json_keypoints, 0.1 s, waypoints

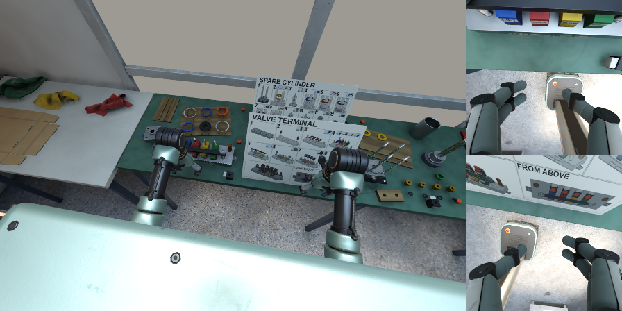R 399 -242 123, 0 0 -100, 24 -97 0, 56, tips 0 -37 145, 12 36 146, -12 36 147. L 413 252 88, -1 0 -100, 0 -100 0, 56, tips 0 37 145, 12 -36 147, -12 -36 147. Base. Camera 119 12 788, 50 8 -86, 17 -99 0
{"right": {"points": [399.1, -241.6, 243.2, 390.1, -204.9, 123.1, 408.0, -278.5, 123.2], "thumb": [0.0, -36.7, 145.3], "index": [11.5, 36.3, 146.1], "middle": [-11.5, 36.0, 146.8]}, "left": {"points": [413.6, 251.9, 208.3, 412.8, 214.0, 88.3, 413.0, 289.7, 88.2], "thumb": [0.0, 36.8, 145.3], "index": [11.5, -35.6, 146.5], "middle": [-11.5, -36.4, 146.6]}, "base": [0.0, 0.0, 0.000]}

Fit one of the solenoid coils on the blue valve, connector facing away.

{"right": {"points": [399.3, -242.6, 242.8, 390.0, -206.6, 122.7, 408.2, -279.6, 123.0], "thumb": [0.0, -36.9, 145.3], "index": [11.5, 35.4, 146.5], "middle": [-11.5, 35.6, 146.0]}, "left": {"points": [413.6, 250.5, 208.7, 412.4, 212.5, 88.7, 413.7, 288.6, 88.7], "thumb": [0.0, 37.0, 145.3], "index": [11.5, -35.2, 146.8], "middle": [-11.5, -36.6, 146.7]}, "base": [24.6, -78.7, -0.005]}
